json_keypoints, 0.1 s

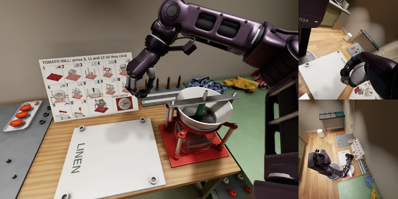R 437 -79 291, 0 0 -100, -26 97 0, 20, tips 13 22 104, 20 55 105, 5 53 105, -9 36 47, -18 35 43. Base. Head -14 41. Camera 133 -26 530, 73 -18 -66, -24 -97 0
{"arm": {"points": [436.9, -79.4, 410.5, 441.7, -98.6, 290.5, 431.4, -60.3, 290.5], "thumb": [12.8, 21.6, 104.3], "index": [19.5, 54.6, 105.2], "middle": [5.0, 53.1, 105.4], "ring": [-8.8, 36.0, 46.8], "little": [-18.4, 35.4, 43.0]}, "base": [0.0, 0.0, 0.000], "head": [-0.244, 0.715]}

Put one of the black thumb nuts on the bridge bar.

{"arm": {"points": [437.3, -76.5, 410.6, 440.1, -88.6, 290.6, 433.8, -65.2, 290.5], "thumb": [13.9, 38.7, 99.4], "index": [18.2, 45.2, 102.2], "middle": [4.8, 45.8, 102.3], "ring": [-9.0, 36.1, 46.4], "little": [-17.8, 34.5, 43.7]}, "base": [-6.0, -39.2, -0.034]}
